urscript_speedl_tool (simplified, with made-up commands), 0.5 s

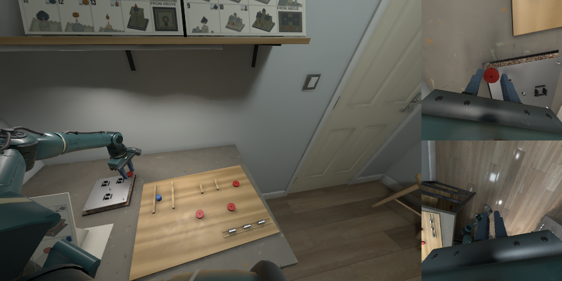R 526 310 0, 1 100 0, 65 -1 -76, 12. L -415 545 485, 0 100 0, -15 -1 -99, 41. Base. Camera 591, 0 58 82, 100 0 0

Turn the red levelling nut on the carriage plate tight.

right: speedl(in_tool([0.000, 0.000, 0.000, 0.00, 0.00, 0.00]), a=5)
right: rq_move(227)
left: speedl(in_tool([0.000, 0.001, 0.000, 0.00, 0.00, 0.74]), a=5)
left: rq_move(198)
set_base([0.000, 0.000, 0.000])
